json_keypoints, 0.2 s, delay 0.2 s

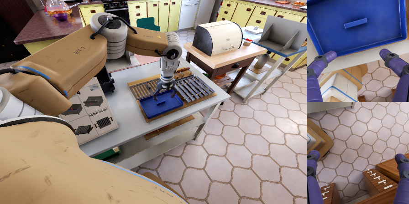R 247 -378 433, 42 11 -90, 64 -74 21, 126, tips 0 -74 146, 0 74 147. L 494 250 126, 9 6 -99, 73 -68 3, 75, tips 0 46 147, 0 -45 147. Base. Head 34 49. Camera 82 43 611, 54 37 -75, 56 -83 0
{"right": {"points": [196.8, -391.0, 541.1, 200.0, -323.9, 417.7, 294.0, -431.5, 448.1], "thumb": [0.0, -74.4, 146.1], "index": [0.0, 73.6, 146.7]}, "left": {"points": [483.0, 243.1, 245.4, 528.8, 217.7, 127.5, 459.8, 282.6, 124.8], "thumb": [0.0, 45.9, 146.5], "index": [0.0, -45.4, 146.9]}, "base": [0.0, 0.0, 0.000], "head": [0.600, 0.850]}

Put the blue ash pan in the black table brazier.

{"right": {"points": [196.7, -391.4, 541.0, 200.1, -324.2, 417.7, 294.1, -431.8, 448.2]}, "left": {"points": [498.5, 240.6, 200.0, 562.7, 254.7, 88.9, 481.8, 304.8, 89.2], "thumb": [0.0, 45.8, 146.5], "index": [0.0, -45.7, 146.9]}}
